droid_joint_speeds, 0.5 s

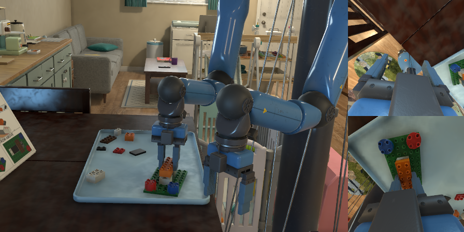R joints -20 7 97 0 -104 -19, 457 -82 53, 0 0 -100, 63 -78 0, 30. L joints 0 17 91 0 -109 0, 536 218 100, 0 0 -100, 0 -100 0, 94. Torso joints 843. Base. Camera 1182 784 547, -62 -73 -29, -77 64 4

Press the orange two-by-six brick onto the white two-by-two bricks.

[0.00, 0.00, -0.02, 0.00, 0.02, 0.00, 0.78, 0.00, 0.00, 0.00, 0.00, 0.00, 0.00, 0.00, 0.000, 0.000, 0.000, 0.000]
